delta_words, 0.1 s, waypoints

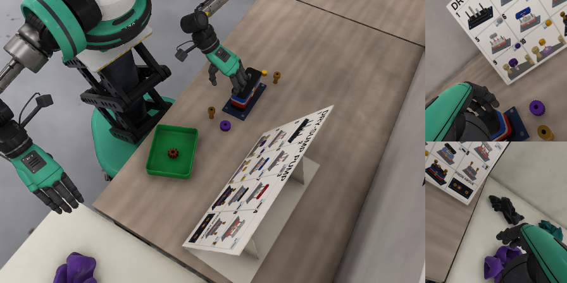R -345 790 351, 0 100 0, 74 0 -67, 96, tips 15 -12 123, 21 106 124, 4 106 125, -13 107 122, -28 104 102. L 47 873 721, 4 100 -1, -86 4 50, 60, tips 15 -10 124, 21 -84 125, 4 -85 125, -12 -85 122, -27 -83 110. Base. Camera 997, 1 86 51, 100 -1 0

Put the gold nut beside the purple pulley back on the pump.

R away 1t500500500 L left 41 down 46 near 27 tipaway 1 ccw 1 tipleft 2 close 8t500497500i500504500m499503500r500505500l500502499 B500500500
